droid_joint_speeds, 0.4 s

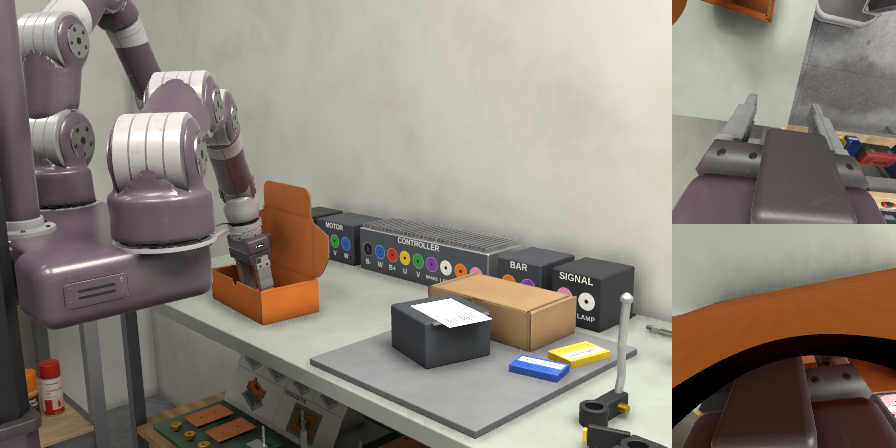R joints -49 69 18 43 -10 44 60, 449 212 21, 15 -1 -99, -8 -100 0, 67. L joints 34 9 32 104 0 34 -125, 340 383 193, 1 1 -100, -100 2 -1, 73. Torso joints 803. Base. Camera -347 -1039 464, 61 76 -21, 77 -63 -3

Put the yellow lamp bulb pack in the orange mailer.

[-0.02, -0.52, 0.09, 0.33, 0.01, 0.10, -0.01, 0.28, 0.00, 0.00, 0.00, 0.00, 0.00, 0.00, 0.00, 0.22, 0.000, 0.000, 0.000, 0.000]
